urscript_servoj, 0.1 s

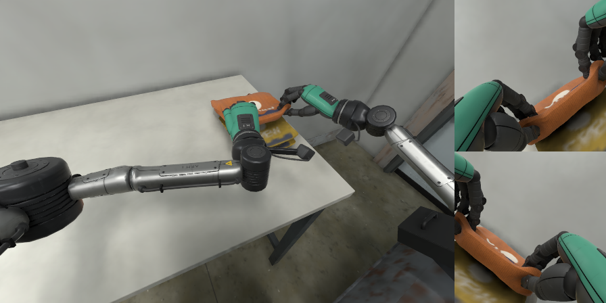R joints 32 50 -19 97 103 -31 -46, 626 -211 86, 49 47 -74, 58 46 67, 4, tips 15 45 124, 22 62 127, 4 66 125, -13 57 121, -27 59 109. L joints 76 13 -88 102 -14 -89 91, 578 -84 85, 67 -2 -74, -74 -3 -67, 5, tips 15 -44 124, 22 -62 127, 4 -65 125, -12 -56 122, -28 -58 109. Torso joints 180. Base. Head -4 36. Camera 176 -6 421, 67 -6 -74, -7 -100 1
servoj([0.5672, 0.8809, -0.3348, 1.7011, 1.7992, -0.5369, -0.8104]) # right
rq_move(244) # right
set_thumb([0.015, 0.045, 0.124]) # right
set_index([0.022, 0.062, 0.127]) # right
set_middle([0.004, 0.066, 0.125]) # right
set_ring([-0.013, 0.057, 0.121]) # right
set_little([-0.027, 0.059, 0.109]) # right
servoj([1.3341, 0.2257, -1.5392, 1.7749, -0.2449, -1.5503, 1.5829]) # left
rq_move(242) # left
set_thumb([0.015, -0.044, 0.124]) # left
set_index([0.022, -0.062, 0.127]) # left
set_middle([0.004, -0.065, 0.125]) # left
set_ring([-0.012, -0.056, 0.122]) # left
set_little([-0.028, -0.058, 0.109]) # left
set_torso([0.180])
set_base([0.000, 0.000, 0.0000])
set_head([-0.0684, 0.6300])

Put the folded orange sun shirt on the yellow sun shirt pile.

servoj([0.5185, 0.8940, -0.3017, 1.7273, 1.8231, -0.5321, -0.8397]) # right
rq_move(254) # right
set_thumb([0.017, 0.065, 0.116]) # right
set_index([0.020, 0.047, 0.122]) # right
set_middle([0.004, 0.062, 0.124]) # right
set_ring([-0.013, 0.058, 0.121]) # right
servoj([1.3250, 0.2199, -1.5516, 1.7904, -0.2608, -1.5717, 1.5909]) # left
rq_move(255) # left
set_thumb([0.017, -0.063, 0.115]) # left
set_index([0.020, -0.046, 0.121]) # left
set_middle([0.004, -0.061, 0.124]) # left
set_base([0.000, 0.000, -0.0001])
